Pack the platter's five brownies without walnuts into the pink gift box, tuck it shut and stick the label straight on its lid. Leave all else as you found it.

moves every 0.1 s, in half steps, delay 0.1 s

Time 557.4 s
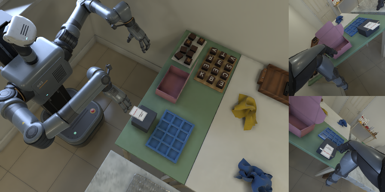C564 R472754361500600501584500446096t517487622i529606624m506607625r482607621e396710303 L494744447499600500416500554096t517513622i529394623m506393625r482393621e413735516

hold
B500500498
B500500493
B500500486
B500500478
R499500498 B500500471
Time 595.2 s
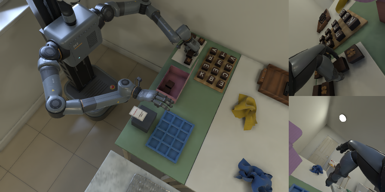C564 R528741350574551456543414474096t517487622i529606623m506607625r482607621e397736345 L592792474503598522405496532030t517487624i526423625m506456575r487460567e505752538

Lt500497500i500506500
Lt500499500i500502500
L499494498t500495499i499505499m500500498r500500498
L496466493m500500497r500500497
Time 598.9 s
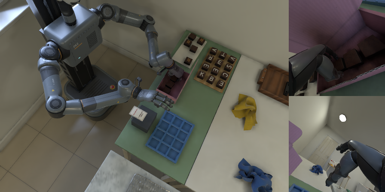C564 R528741349574551456543414474096t517487622i529606623m506607625r482607621e397737345 L560794424504598521407496536023t517482623i526429625m506456567r487459559e511763509

L500482500i500499500
L500470500t500501500i500498500e506482500
L501448502501508498500t500502500i500497500
L500432508503516495500t500503500i500497500
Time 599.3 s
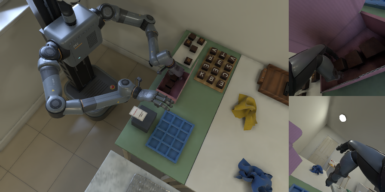C564 R528741349574551456543414474096t517487622i529606623m506607625r482607621e397736345 L560789424504598521407496537025t517483623i526427625m506456568r487459559e512759510

L501436525502524491500t500508500i501491500m500500503r500501503
L504454541503530489500t500506500i501491500m500500505r500501505
R501500502 L514476554503534489500m500500506r500501505
L523490556503534491500r500500504
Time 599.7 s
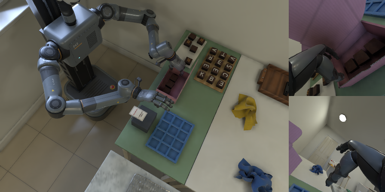C564 R528741349574551457543414474096t517487622i529606623m506607625r482607621e397736345 L561777430515596522416501554036t516490623i527418625m506456571r487460563e511754521

R501500502 L527498555503534489500
R499500498 L526500553503534489500m500500501
L526502553503534489500m500500501r500500501e472466569
L528504552503534489500e471458565
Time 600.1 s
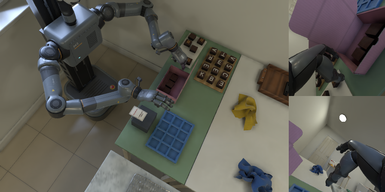C564 R528742349574551457543414474096t517487622i529606623m506607625r482607621e397737345 L567776442528594519433505574038t516491623i527417625m506456574r487460566e506748537

L532506553503534489500
L532508553501534489500
L532510553502534491500
L532512551503534491500
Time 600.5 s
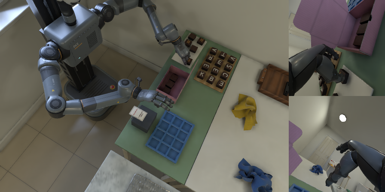C564 R528741349574551457543414474096t517487622i529606623m506607625r482607621e397737345 L575778454540591511456508589038t516491623i527417625m506456575r487460567e499739548

L534512551503534489500
R500500500 L534512551503534489500
L536510552503534489500
L534510552505534488500
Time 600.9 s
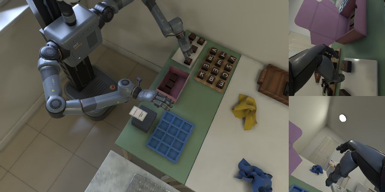C564 R528741349574551456543414474096t517487622i529606623m506607625r482607621e397737345 L582780464549587502482508598038t516491623i527417625m506456575r487460567e496731553

L535510554505534488500
L537512554503534489500
L537512554503536489500
L534512552505536488500
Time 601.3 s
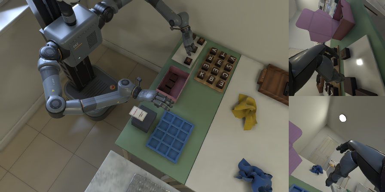C564 R528741349574551457543414474096t517487622i529606623m506607625r482607621e397737345 L591782475555583490508506599038t516491623i527417625m506456575r487460567e496737553

L534512552505534488500
L530510545503530491500
L519506528502520493500
L507502510
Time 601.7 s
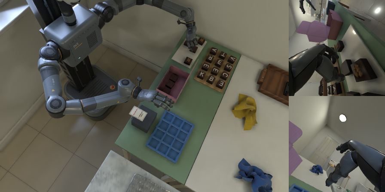C564 R528741349574551456543414474096t517487622i529606623m506607625r482607621e397737345 L598784485557579478532503595038t516491623i527417625m506456575r487460567e498746549

hold
hold
L500500500
hold
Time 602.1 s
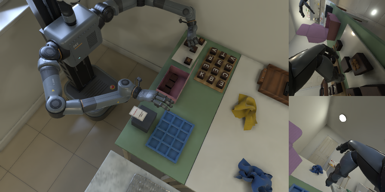C564 R528741349574551456543414474096t517487622i529606623m506607625r482607621e397737345 L598784486557579478534502594038t516491623i527417625m506456575r487460567e498746549

L502502499500502500500
L503506491502504499500
L508510483501504498500
R500500500 L507506488
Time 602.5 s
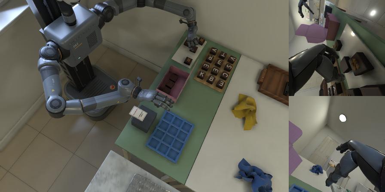C564 R528741349574551456543414474096t517487622i529606623m506607625r482607621e397737345 L599785484558578477536501593038t516491623i527417625m506456575r487460567e500747547

L501502496500502500500
hold
hold
L500520500t501498500i500502500
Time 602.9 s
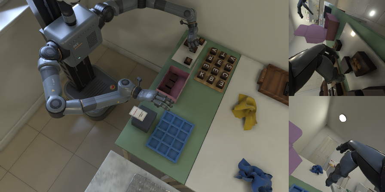C564 R528741349574551456543414474096t517487622i529606623m506607625r482607621e397737345 L599785483557578476537501593038t516491623i527417625m506456575r487460567e500748546

L500540500t501495500i500505500e498508499
L500536500e499508498
L500516500t500496500i500505500
Lt500497500i500505500
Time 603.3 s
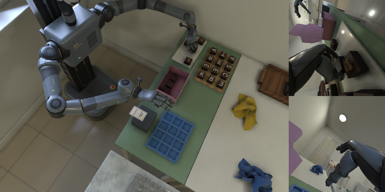C564 R528742349574551456543414474096t517487622i529606623m506607625r482607621e397737345 L599792483557578476537501593031t517486623i526422625m506456575r487460567e500750546

L500500500t500497500i500506500
Lt500497500i500506500
L500496500t499500500i500502499
L496468495t500495500i500505499m500500499r500500499
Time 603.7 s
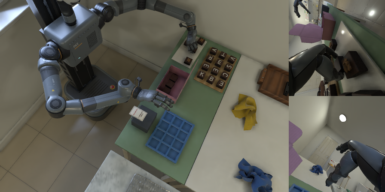C564 R528741349574551456543414474096t517487622i529606623m506607625r482607621e397737345 L599792483557578476537501593028t517485623i526426625m506456575r487460567e500750546

L491442482m500500497r500500497
L478444452t501494499i500505499
L465462425t501494499i500505499m500500497r500500497
L459476412500502500500m500500497r500500497
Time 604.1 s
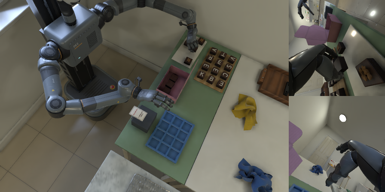C564 R528741349574551456543414474096t517487622i529606623m506607625r482607621e397737345 L595782474557578477536501593026t517484623i526427625m506456572r487460564e500745547

L456480409m500500497r500500497e507488494
L457478411i500505500m500500497r500499498e508488491
L457478411500502500500e514492483
L456480409
